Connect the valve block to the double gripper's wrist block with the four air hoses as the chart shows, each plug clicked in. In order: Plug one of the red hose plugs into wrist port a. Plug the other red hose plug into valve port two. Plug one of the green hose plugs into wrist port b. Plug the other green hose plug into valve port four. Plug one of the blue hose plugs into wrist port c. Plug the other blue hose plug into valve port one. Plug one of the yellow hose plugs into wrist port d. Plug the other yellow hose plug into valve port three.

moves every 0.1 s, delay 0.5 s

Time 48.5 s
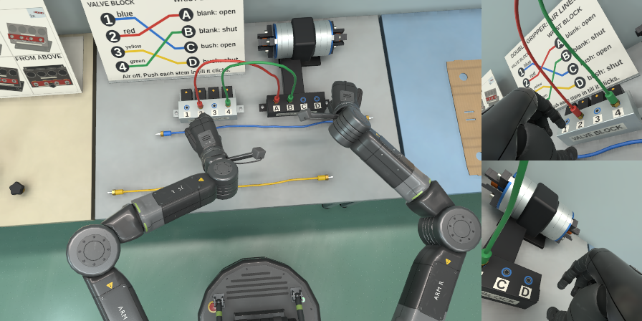C577 R566749349508599511516488598015t515526624i515568625m507544575r490540566l479539559e613708261 L477748330484593534534537414016t515475625i515431625m506457574r490460566l478461559e430689250

R515501497497497484500 L483501501494512514500e497493496
R514503497497497484500 L482502501494512514500
R514504497497496485500 L482504502493512515500
R514504498497496485500 L483504502494511515500e493504497
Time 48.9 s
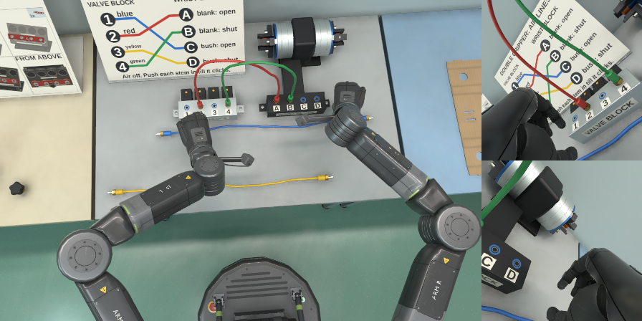C577 R572750348529595508508489599015t515526624i515568625m507544575r490540566l479539559e611705261 L469749330470591529511533406016t515475625i515431625m506457574r490460566l478461559e426687248

R514504497497496485500 L484504501494511514500e493507498
R513505497498496485500 L483505500494512514500e492506497
R514507497498497485500 L482507501494512514500e491508497
R516510497497497485500 L481510501494511514500e493511498
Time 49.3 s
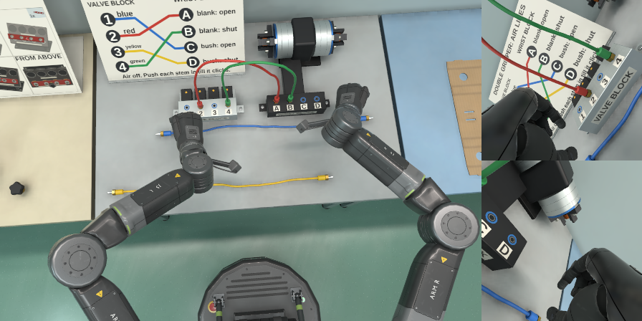C577 R579751347550587506501492600015t515526624i515568625m507544575r490540566l479539559e610703262 L461750331457586527488524404016t515475625i515431625m506457574r490460566l478461559e424684246

R514514497497497488500 L483515501495508511500
R509516498 L489517501497505506500
R505514498500500498500 L494515499
hold
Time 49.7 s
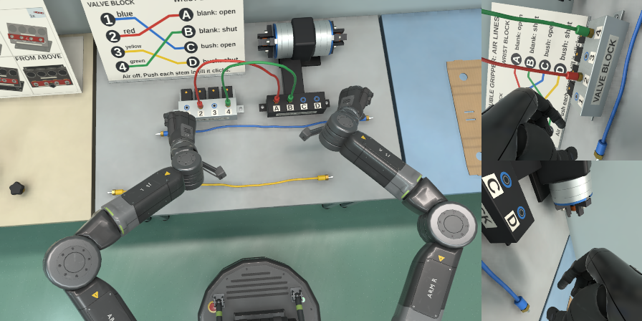C577 R586753347567574507494496600015t515526624i515568625m507544575r490540566l479539559e609704262 L454752332444578528468510406016t515475625i515431625m506457574r490460566l478461559e422686244

R500500499 L500500499
hold
hold
hold
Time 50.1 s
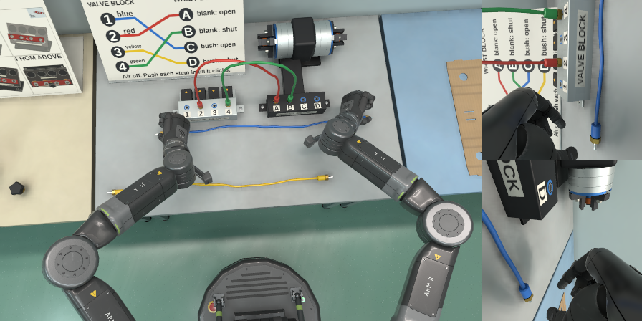C577 R591759346576565507491500600015t515526624i515568625m507544575r490540566l479539559e609706262 L448759333437572529458499409016t515475625i515431625m506457574r490460566l478461559e419689244

hold
L501498499
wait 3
R500502499 L500502499
R501507498 L500506499e498510501
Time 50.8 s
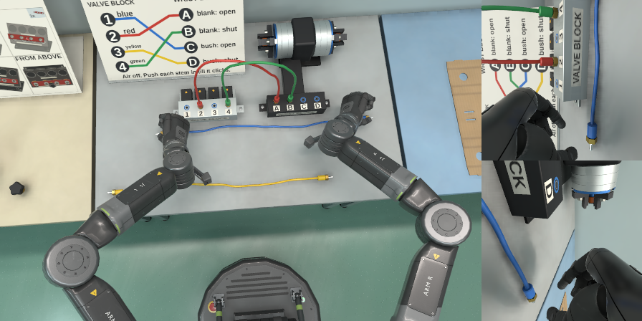C577 R591760346576564507491500600015t515526624i515568625m507544575r490540566l479539559e609707263 L448760333437572529458500409016t515475625i515431625m506457574r490460566l478461559e419691244

R501514498 L499512499501501500500e497517502
R501518498 L499516500e498517502
R500519499 L499518499
R500518499500501500500 L500517499
R500512499 L500512499
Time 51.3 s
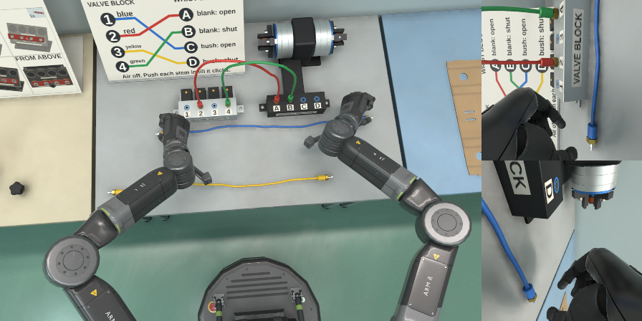C577 R591760346576564507491500600015t515526624i515568625m507544575r490540566l479539559e609707263 L448760333437572529458500409016t515475625i515431625m506457574r490460566l478461559e419691244

R500507499 L501507499
L500503496
L500500493500499501500
L501499492500493502500
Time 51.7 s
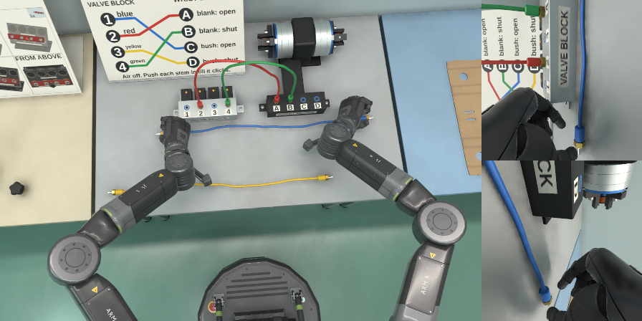C577 R592767346576564507491500600015t515526624i515568625m507544575r490540566l479539559e608711263 L448766333437572530457500410016t515475625i515431625m506457574r490460566l478461559e418697245

L503499493500486503500
L503499494501483503500
L503499494501482504500
Rt502500500 L501499494501481504500e526503515
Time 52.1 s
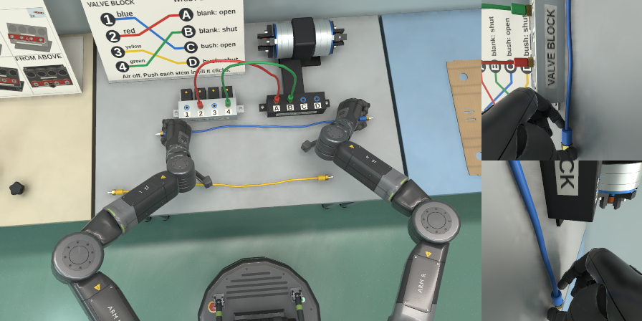C577 R592771346576564506492500600015t514526624i515568625m507544575r490540566l479539559e607713263 L448771333437572530457501410016t515475625i515431625m506457574r490460566l478461559e418699245

L502500494500482504500
L502499494500483504500
R501501498500500500500 L502500494500485503500
L501500495501489502500
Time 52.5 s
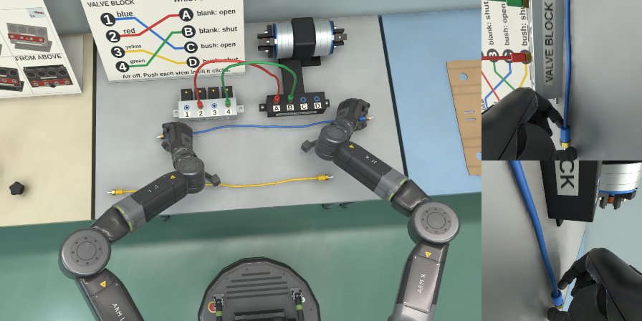C577 R592771346576564506492500600015t514525624i515568625m507544575r490540566l479539559e607713263 L448771330431570520472500404016t515475625i515431625m506457574r490460566l478461559e422700248

Ri501501500 L500502496
Rt503499501 L500501498500498501500
hold
Li500501500
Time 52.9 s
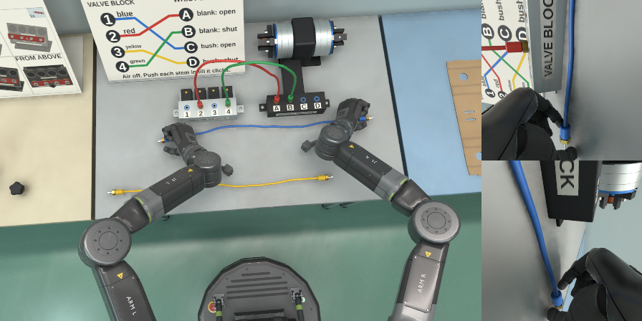C577 R592771346576564506492500600015t514525624i515568625m507544575r490540566l479539559e607713263 L448771327425566501498499400016t515475625i515431625m506457574r490460566l478461559e432702253

hold
Rt502503500i500498500 L500500499500499500500t501497500i500503500
R501500499t501506500i500496500 L500500502500495500500t501494500i500505500
R501499499 L501499504500490500500
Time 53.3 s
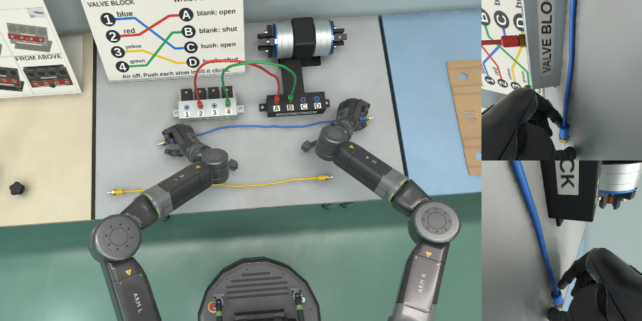C577 R592771346577564507492499600015t514526624i515568625m507544575r490540566l479539559e607713263 L448771325423564494508500400015t514474625i515431625m506457574r490460566l478461559e435704255

Rt501506500i500495500 L501498506500488500500t501494500i500505500
Rt501506500i500495500 L501498506500488500500t501495500i501505500
Rt501506500i501495500 Lt501495500i501505500
Rt501506500i501494500 L500498500500497500500t501495500i501505500
Rt501506500i501494500 Lt501494498i501506498
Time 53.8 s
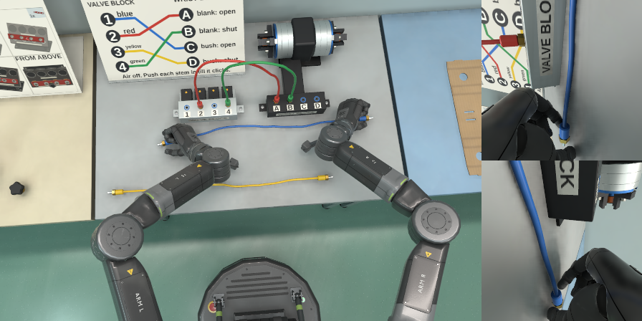C577 R592771346577564506492500600014t514527625i515568625m507544575r490540566l479539559e607713263 L448771325423564491511500401012t514472625i515432625m506457574r490460566l478461559e437704256

Rt501507498i501492498m500500499 L500499499t502484494i503516494m500500498r500500498l501500498
Rt502518492i503481492m500500497r500500498l500501498 Lt502482493i503517493m500500497r500500497
Rt504529486i506472486r500500497 Lt501486495i501513495m500500497r500500497l501500497
Rt503523490i504478490m500500497r500500497l501500497 Lm500500497r500500497
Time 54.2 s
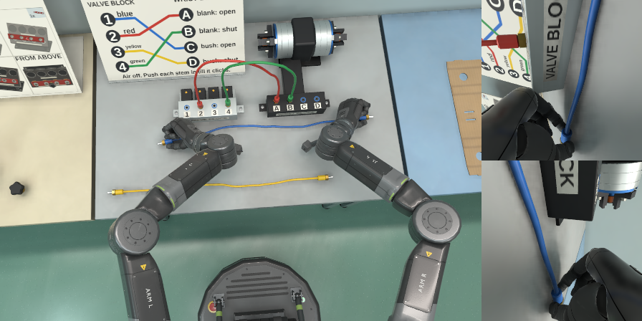C577 R592771346577564506492500600004t514534625i515563626m507544575r490540566l479539559e607713263 L449771327426564480526500403004t515466625i515438626m506457574r490460566l478461559e444707258

Rt502519493i503482493m500500497r500500497l501501497 Lm500500497r500500497l501500498
R499496499500500502500t503523491i504478491m500500497r500500497 L499496499501500498500i502513496m500500497r500500497l500500498
R500490499501501505500t503526489i505475489m500500497r500500497l500500498 L499490499502500496500
R501481499502502509500t503524489i504477490m500500497r500500497l500500498 L498481499504499492500m500500497r500499497l500500498
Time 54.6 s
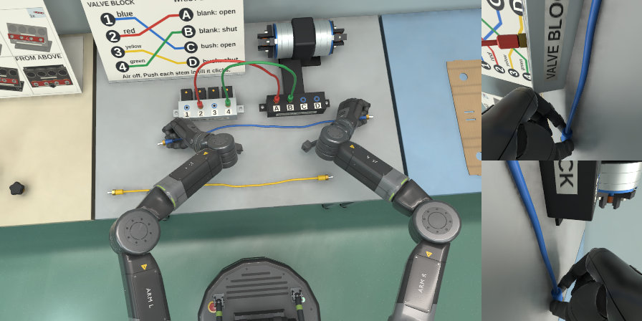C577 R592771346576564506492500600001t515536625i515560625m507544573r490540565l479539558e608713263 L449771327426564479527500404001t515464624i517440625m506457572r490460564l479461558e444707258

R501473499503504513500t502516494i503485495m500500497l500500498e513486495 L497473500506498487500e481481492
R500468499503505517500t502513495i500486495m500500497r500501497l500501498e514484493 L494467501507497483500m500500497r500499498l500499498
R498466500503505519500m500500497l500501498e514485492 L493466502507497483500
R498465501503505519500t506512496m500500497 L491466505508497482500m500499498r500499498l500499498
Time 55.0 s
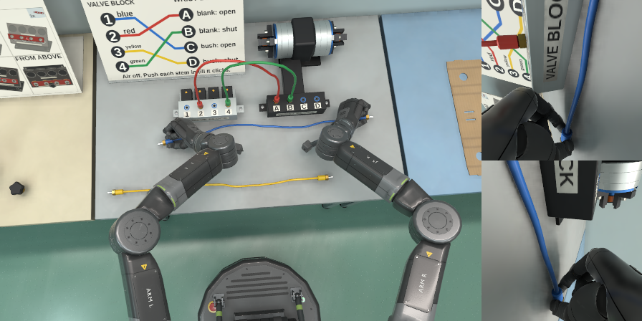C577 R592771346576565506492500600001t515537624i516560625m507544570r490540561l479540555e608713263 L449771327426564480527500404001t515464624i516440625m506457569r490460561l479461555e444707258

R496467501503504518500t506514496i501486495m500501498r499501499l500501499 L490467506507497483500
R494468502503504519500 L489468507507497483500
R493471503503505519500 L489470507507497483500m500499499r499498499l500499500
R493477503503505519500t500514495r500502499 L490476507508497483500
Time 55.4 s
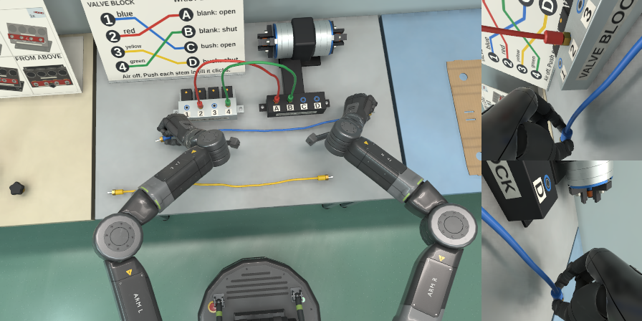C577 R592762346564577505497496600000t512538624i519561626m507544566r490540558l479540553e613708261 L449762328438577483529503404001t515464624i516440625m507456565r490459558l479460553e436700255

R492485503503505519500 L490485508508497483500
R491493503503505519500 L491494508508497482500
R491498503503505518500 L491499508507497483500
R491499502503505518500 L490500507507497483500e485507490
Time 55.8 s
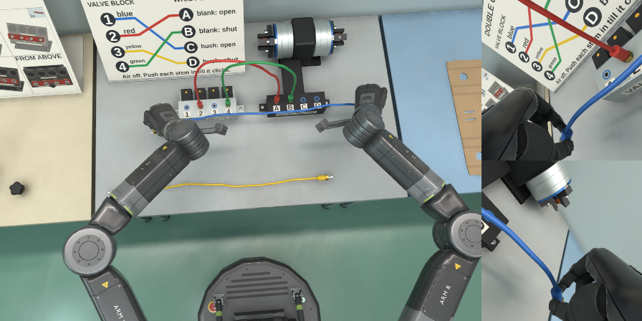C577 R589749347541591506505492600002t517536624i516561625m507545563r490542557l478542551e618703258 L446748331460591490534505406001t515464624i516440625m507455564r490458556l478459551e426695249

R491499502503505518500e506505496 L491499507508497483500
R488499502504505519500 L493498507508497482500t502486495i503515495
R485499502504505519500 L497499507508497482500t502487495i502513495
R480501502503504519500 L503500506508497483500
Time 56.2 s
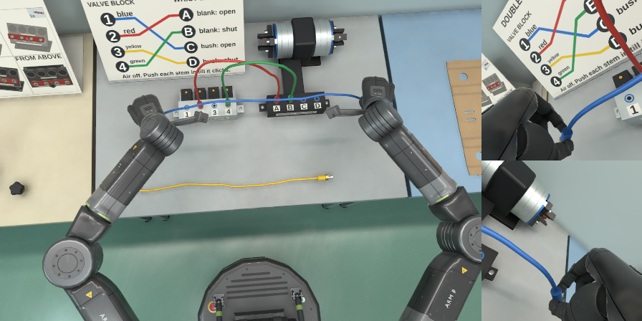C577 R585743348515599507515491598002t516536624i515561625m507545563r490543556l478542551e621703256 L443742335484599500539506408002t515464624i515440625m507455563r490457556l478458551e418696244

R475501503503504519500 L509501506507497483500t502487496
R471504503503505519500 L514503505508497483500
R471508501503505519500 L516508504508497483500
R475510499504505518500 L516511502507497483500
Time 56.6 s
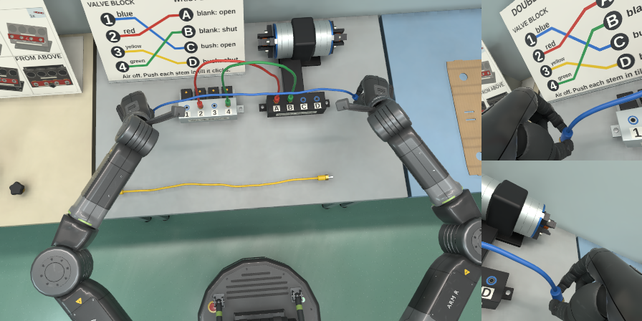C577 R579743350489599512524491597002t516536624i515561625m507545563r490543556l478542551e623706255 L440742339508599510545505411002t515464624i516440625m507455563r490457556l478458551e412699240

R480510498504504517500e502514497 L515511501507498484500
R486509498502503514500 L512509500506498487500
R491507498501502510500t499514495 L509507499504499491500
R495505498501501506500 L506505499502499495500
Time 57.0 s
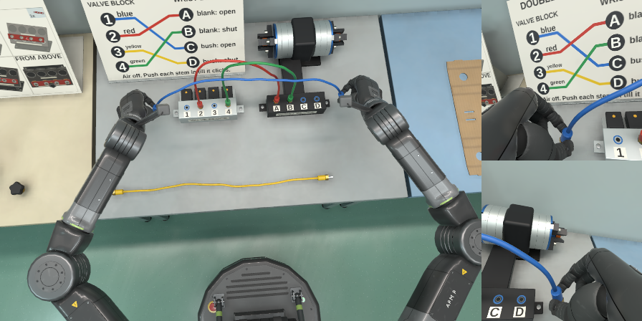C577 R569744352464592517533495594002t516536624i515561625m507545563r490543556l478542551e623711255 L444743342531592521550503413002t515465624i516440625m507455563r490457556l478458551e408704238

R498502499
L501499499
hold
hold
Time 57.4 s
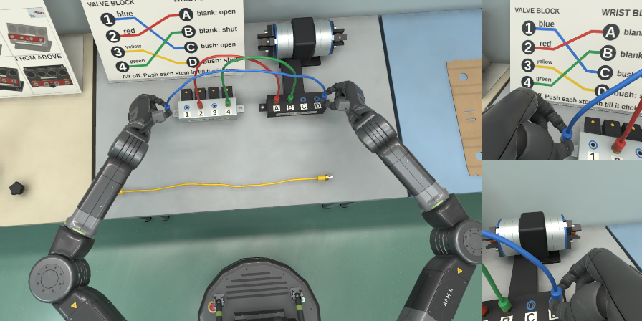C577 R559748352445580523539500592002t516536624i515561625m507545563r490543556l478542551e623717254 L451747344550581531553500415002t515465624i516440625m507455563r490457556l478458551e406711235

hold
hold
R501498499
hold
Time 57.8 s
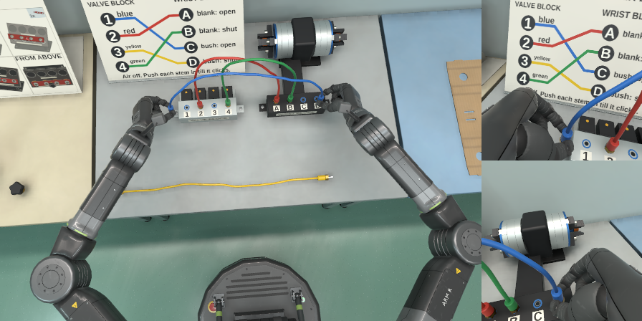C577 R557749352441577524540502592002t514536624i515561625m507545563r490543556l478542551e624719253 L452749344553578533554499416002t515465624i516440625m507455563r490457556l478458551e406712235

hold
hold
hold
R497499501 L503499501501500499500
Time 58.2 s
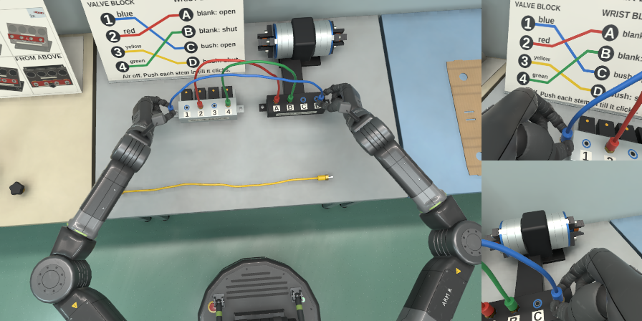C577 R557749352441577524540502592002t514536624i515561625m507545563r490543556l478542551e624719253 L452749344553578533554499416002t515465624i516440625m507455563r490457556l478458551e406712235

R492500502501501501500t502514495 L507500503
R486501504501500502500 L512502507501500497500
R482503506501500503500 L516503509502500496500e510502510
R482504507501500503500 L517505509502500496500
R484505506501500503500 L515505508502500497500
R490505503 L510506505
R494505500 L505504502
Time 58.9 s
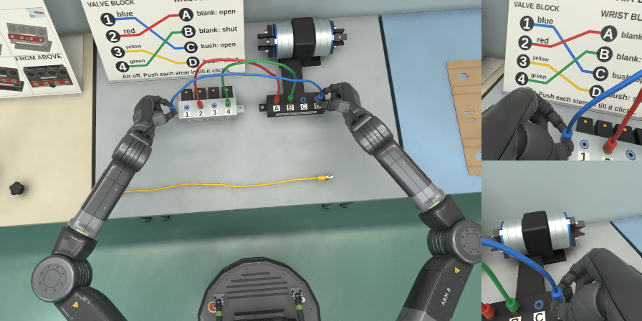C577 R556749353441576525540501592002t514536624i515561625m507545563r490543556l478542551e623719254 L453749345553577534554499416002t515465624i516440625m507455563r490457556l478458551e407713236

hold
hold
hold
hold
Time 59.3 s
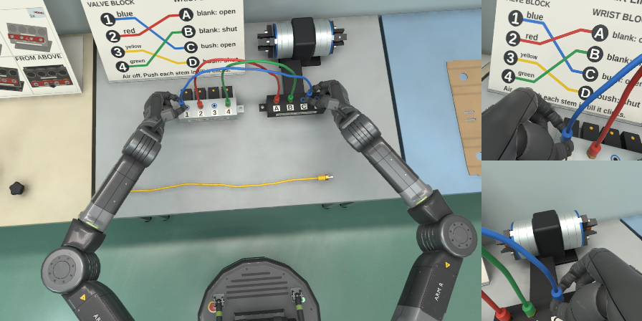C577 R549751356438574526540502592002t514536624i515561625m507545563r490543556l478542551e618721257 L460751349557574535554498416002t515465624i516440625m507455563r490457556l478458551e411714239

R500500500499500498500 L501500499499500501500
R500500500499500497500 L501501499498500502500
R500501499 L501502499
R500502498500500499500 L500502498499500501500
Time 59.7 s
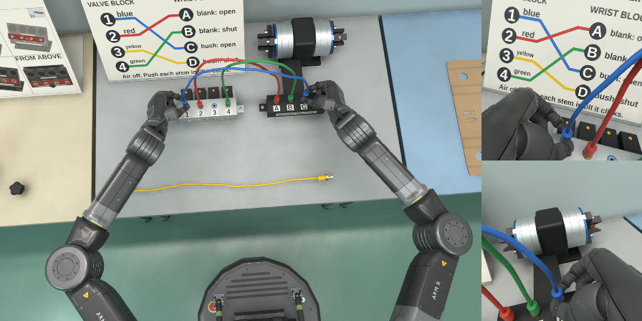C577 R548753356437573526540502592002t514536624i515561625m507545563r490543556l478542551e616722258 L461752350558573536554499416002t515465624i516440625m507455563r490457556l478458551e412715240

R500503498 L500502498
R500502499 L501502499
R500502499 L501502499
R500502499 L500502499
L500502499
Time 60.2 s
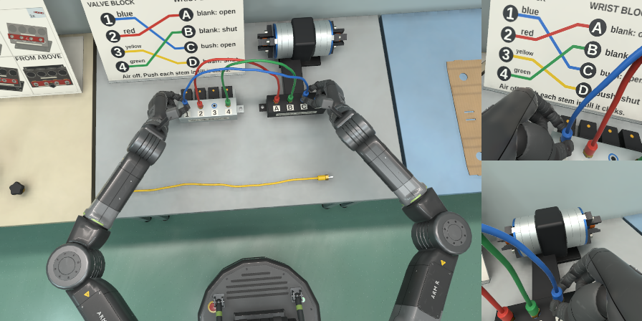C577 R548753356439575525540502592002t514536624i515561625m507545563r490543556l478542551e616722258 L461753350556575534554498416002t515465624i516440625m507455563r490457556l478458551e412715241

Rt502515495i503485495 Lt503483494i503515495
Rt502519493i503482493 Lt503480492i503518493
Rt502522491i503479491 Lt503477491i504521492
Rt502524490i504476490 Lt503475489i504524490
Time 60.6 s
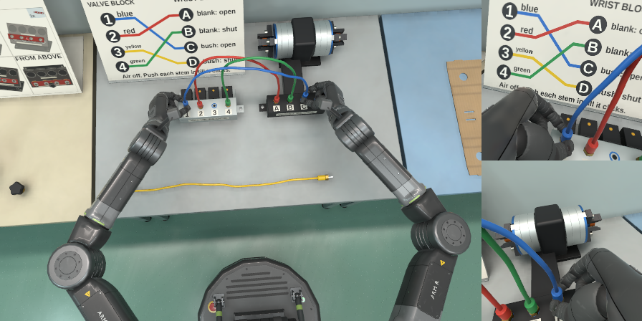C577 R548755356439575525540502592002t515536624i516561625m507545563r490543556l478542551e615723258 L461755350556576534554498416002t515465624i516440625m507455563r490457556l478458551e412715241

R500501499t503527488i505474488 L500502499t503472488i504527488
R500504499501500500500t503530486i506471486 L500504499501500499500t503471486i502528486
R500506498502500500500 L500507498502500499500t504471487
R500509498502500499500 L500510497502500500500
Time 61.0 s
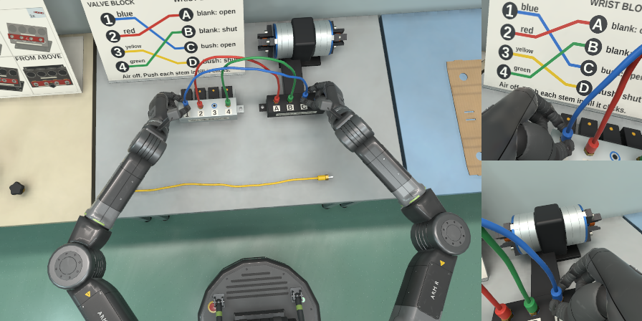C577 R548755356439575525540502592001t515536624i516560625m507545563r490543556l478542551e615723258 L461755350556575534554498416002t516464624i516440625m507455563r490457556l478458551e413716241

R500511498502500499500e501503499 L500511498502500501500
R500513498502500499500 L501511499502500501500
R500513498 L501513498501500501500
R500515498501500500500 L501515498500500501500
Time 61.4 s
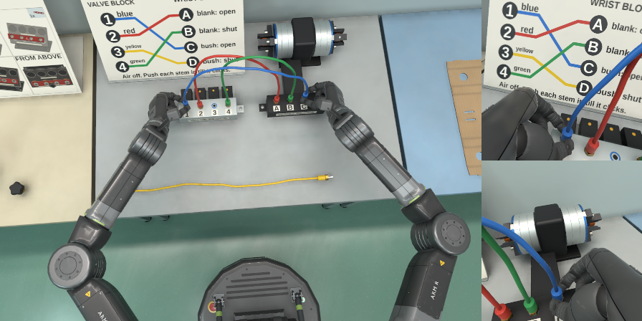C577 R548755356439575526540501592001t516537624i516560625m507545563r490543556l478542551e615723258 L461755350557575534554498416001t516464624i516440625m507455563r490457556l478458551e412716241

R500516499 L501516499
R500517499 L501517499
R499517500 L501517500498500501500
R499515500
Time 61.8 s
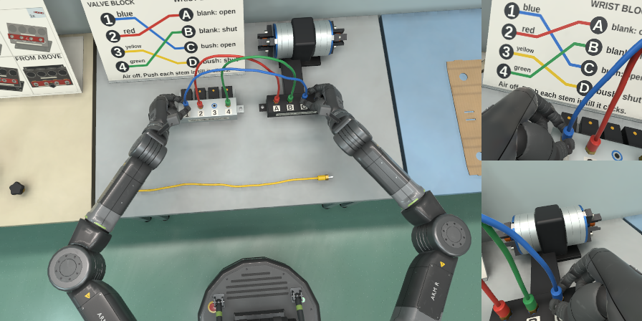C577 R548757356439574529540497592001t516537624i516560625m507545563r490543556l478542551e616724257 L461757349557573538554502416001t517464624i517440625m507455563r490457556l478458551e412718240

L502513499
hold
hold
R499509499 L502509500
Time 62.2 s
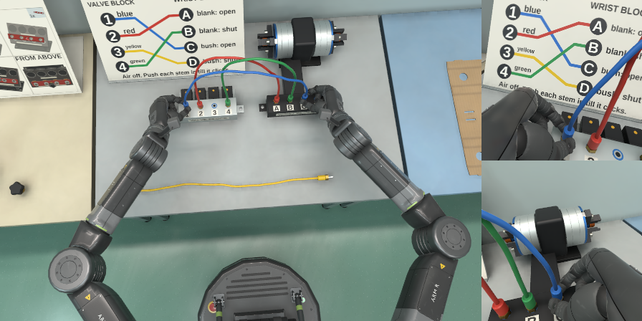C577 R548759355439573531540495592000t518537624i516560625m507545563r490543556l478542551e617726257 L461758349556573539554504416001t518463624i517440625m507455563r490457556l478458551e412720240

R499505500 L502506500
R499501500 L502502500
R500498500 L502499500
R500497500 L502498500
R500496499 L501497500
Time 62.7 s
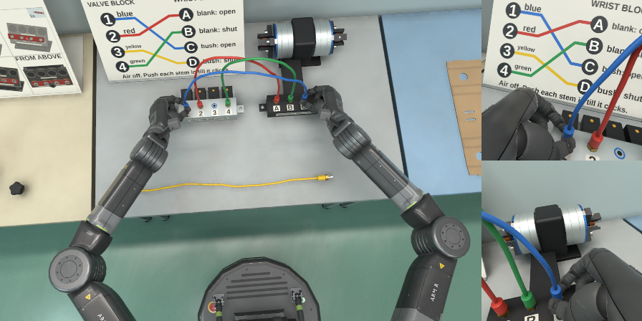C577 R548759356439573531540494592000t518537624i516560625m507545563r490543556l478542551e617726257 L461758349556573540554504416001t519463624i517440625m507455563r490457556l478458551e411720239

R500496499
Rt503527488i505474489 L501497499
R500496499t503529487i505473488
Rt504530486i506472487
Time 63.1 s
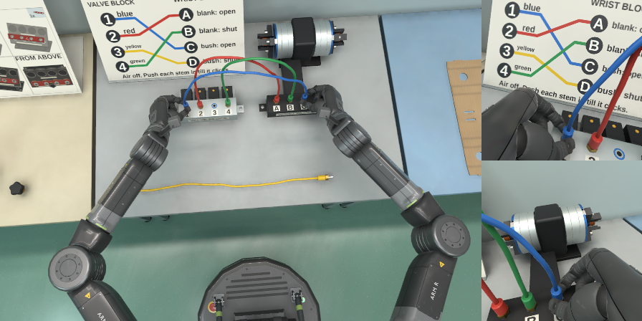C577 R548758356439574530540496592001t517537624i516560625m507545563r490543556l478542551e617725257 L461758349556574538554503416001t517463624i517440625m507455563r490457556l478458551e411719240

Rt502523491i504478491 Lt502480492i503519492
R500498499t501508498i501492498 L501499499t501493498i501507498
R500499499t500499500i500501500 L500500499t500501500i500499500e501496501
R500500499i500501500 Lt500501500e502499502
Rt501499499i500502499 Lt500502500i500499500
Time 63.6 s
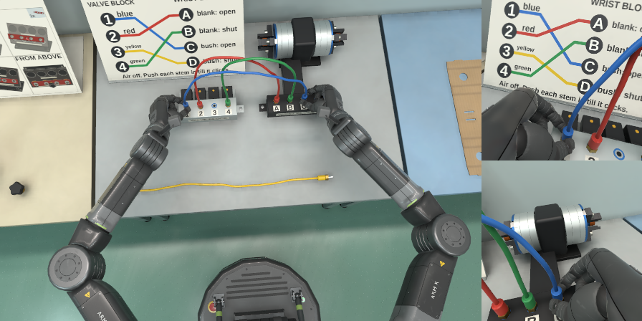C577 R548758356440574529540496592001t516537624i516560625m507545563r490543556l478542551e617725257 L461758349556574538554502416001t517463624i516440625m507455563r490457556l478458551e411719239

Rt501499500i500502500 L500501499t501502500i500498500
Rt501493500i500506500m500500502r500499501l500499501 Lt500507500i500495500m500500502r500501501l500501501
Rt500490500i500507500m500501504r500500503 Lt499509500i499493500m500501505r500501502l500500503
Rt499493500i500504500m500499506r500499504l501498505 Lt499507500i499496500m500500506r500502506l501502505
R501500498i500501500m499500506r500497505l501499504 Lt499503500m500500506r500501504l501501503
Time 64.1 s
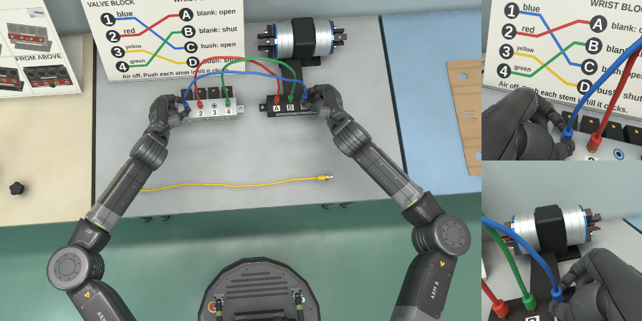C577 R548758356439574530540496592004t516534625i515562626m507545563r490543556l478542551e617725257 L461758349556574538554503416004t516466624i516438625m507455563r490457556l478458551e411718239

R501501498m499499505r500498506l501498504 Lr500501506l501502504
Rt499500500m500500502l500499504 Lr500501505
Rm500500502r500501503l500500504 Lm500500502r500501503l501501503
Rm500500502r500500502l500500502 Lr500500502
